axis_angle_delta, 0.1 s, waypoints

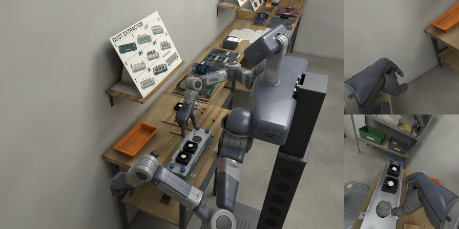R 369 -23 119, -23 4 -97, 23 97 -2, 55, tips 15 -1 125, 15 94 125, 6 44 70, -10 41 62, -21 39 56. L 418 465 153, -1 0 -100, -100 1 1, 11, tips 15 -29 125, 15 -65 126, 7 -44 74, -10 -40 66, -21 -39 60. Base. Camera -69 1030 1064, 36 -72 -59, -90 -45 -1

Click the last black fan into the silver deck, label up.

right position: 3.5 -5.1 0.5; rotation: -0.15 -0.12 -0.98 13.6; gripper: 5.5; thumb: 0.0 0.0 0.0; index: 0.0 0.1 0.0; middle: 0.0 0.0 0.4; ring: 0.0 0.0 0.3; little: 0.0 0.0 0.1
left position: 0.0 0.0 0.0; rotation: -0.01 -1.00 0.07 0.5; gripper: 1.0; thumb: 0.1 0.0 0.0; index: 0.0 0.0 0.0; middle: 0.0 0.0 0.0; ring: 0.0 -0.1 -0.1; little: 0.1 0.0 0.0
base: 0.0 0.0 0.0
